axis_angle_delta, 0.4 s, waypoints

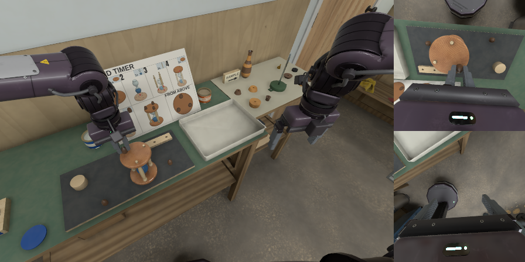R 398 -323 234, 0 0 -100, 0 -100 0, 110. L 503 168 165, 1 0 -100, -35 94 0, 16. Base. Camera 133 -13 635, 65 -10 -75, -15 -99 0

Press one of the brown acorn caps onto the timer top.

right position: 0.0 0.0 0.0; rotation: -0.98 0.17 0.06 0.1
left position: -0.1 0.0 -0.1; rotation: 0.30 0.95 -0.03 0.4; gripper: 3.8
base: 0.0 0.0 0.0
